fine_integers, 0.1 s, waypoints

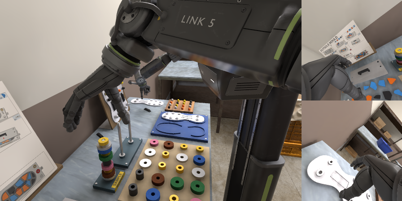R 366 -664 57, 0 1 -100, -34 -94 -1, 68, tips 13 -1 104, 20 80 105, 5 80 105, -8 34 55, -17 33 50. L 432 299 397, 0 0 -100, -100 0 0, 81, tips 13 10 103, 18 -89 104, 3 -90 105, -11 -90 102, -24 -88 86. Base. Camera 338 612 572, -1 -92 -40, -100 3 -3
36631,-66410,5674,-30894,5354,71,6778,1262,-69,10417,1982,7973,10529,496,7965,10501,-798,3428,5517,-1750,3315,5001,43212,29873,39694,-22205,22204,-1,8060,1265,1036,10330,1774,-8905,10425,332,-8954,10525,-1055,-9011,10210,-2363,-8789,8573,0,0,0

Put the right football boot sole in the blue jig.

37045,-66809,3727,-30989,5357,-7,6797,1272,-82,10417,1978,7990,10527,495,7969,10497,-798,3428,5468,-1769,3319,4945,43094,29979,39707,-22220,22219,11,8060,1265,1036,10330,1773,-8905,10425,332,-8954,10525,-1055,-9011,10210,-2363,-8789,8573,5,-2,0
